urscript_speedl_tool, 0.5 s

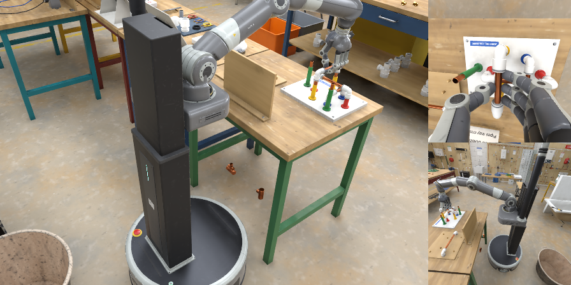R 559 767 1576, -6 99 11, 58 13 -80, 9, tips 0 -20 176, 30 13 178, 0 13 178, -30 15 178. Base. Camera 936, 1 62 79, 100 -2 0

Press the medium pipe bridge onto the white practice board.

speedl(in_tool([-0.001, 0.001, 0.008, 0.00, 0.00, 0.00]), a=5)
rq_move(255)
set_thumb([0.000, 0.012, -0.008])
set_index([0.000, -0.010, -0.006])
set_middle([0.000, -0.004, -0.002])
set_ring([0.000, -0.009, -0.005])
set_base([0.000, 0.000, 0.000])
